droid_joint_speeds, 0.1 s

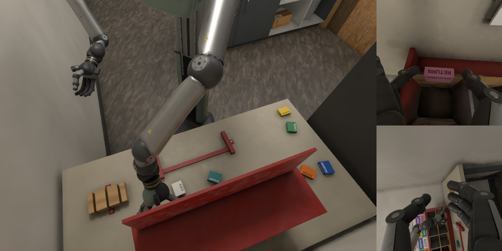R joints 35 64 -109 109 61 -9 -128, 500 -253 175, 93 33 -18, -16 -7 -98, 30, tips 0 -24 144, 23 23 146, 0 23 147, -23 23 147. L joints 68 22 -102 41 -49 -33 69, 728 377 70, 38 46 -81, -77 64 0, 77, tips 0 51 145, 23 -100 132, 0 -44 147, -23 -98 133. Torso joints 932. Base. Camera 764 523 858, -44 -30 -85, -52 85 -2

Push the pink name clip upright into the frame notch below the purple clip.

[-0.01, -0.01, 0.00, -0.01, 0.01, 0.00, 0.00, 0.76, 0.000, 0.000, 0.000, 0.000, 0.000, 0.000, 0.000, 0.000, 0.000, 0.000, 0.000, 0.000, 0.03, 0.29, -0.03, 0.91, -0.34, -0.36, 0.66, 0.39, 0.000, -0.038, 0.001, 0.000, 0.000, 0.000, 0.000, 0.000, 0.000, 0.000, -0.023, -0.025, 0.004, 0.000, 0.000, 0.00]
